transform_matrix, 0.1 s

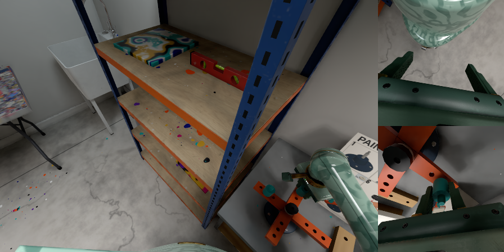R 333 -400 903, 3 -22 -98, 98 21 -1, 31. L 43 249 544, -9 -24 -97, -95 33 1, 110. Base. Camera 109 4 1492, 66 3 -75, 5 -100 0
right matrix: -0.203 0.979 0.032 0.333 0.954 0.206 -0.216 -0.400 -0.218 -0.013 -0.976 0.903; gripper: 0.031
left matrix: -0.312 -0.946 -0.092 0.043 -0.914 0.325 -0.241 0.249 0.258 0.009 -0.966 0.544; gripper: 0.110
base: 0.000 0.000 0.000

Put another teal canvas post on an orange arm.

right matrix: -0.203 0.979 0.033 0.333 0.955 0.206 -0.215 -0.400 -0.218 -0.012 -0.976 0.892; gripper: 0.000
